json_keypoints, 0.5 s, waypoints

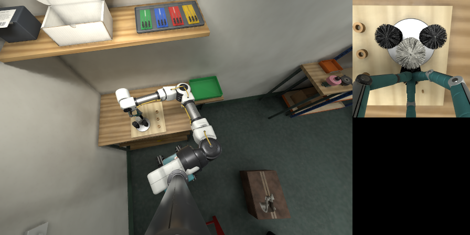R 532 80 955, 0 0 -100, 73 68 0, 0, tips 0 -4 199, 3 4 199, -6 3 199. Base. Camera 48 -32 1866, 32 -16 -93, -46 -89 0
{"arm": {"points": [532.5, 79.9, 1074.9, 525.2, 73.0, 955.0, 539.8, 86.7, 954.9], "thumb": [0.0, -4.0, 198.7], "index": [3.1, 3.7, 198.7], "middle": [-5.5, 2.7, 198.6]}, "base": [0.0, 0.0, 0.000]}

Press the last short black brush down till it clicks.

{"arm": {"points": [521.7, 90.7, 1114.9, 511.3, 81.8, 994.9, 531.6, 100.7, 995.0], "thumb": [0.0, 8.1, 195.1], "index": [-11.6, -6.2, 192.5], "middle": [8.5, -5.3, 192.6]}, "base": [0.3, -0.1, 0.000]}
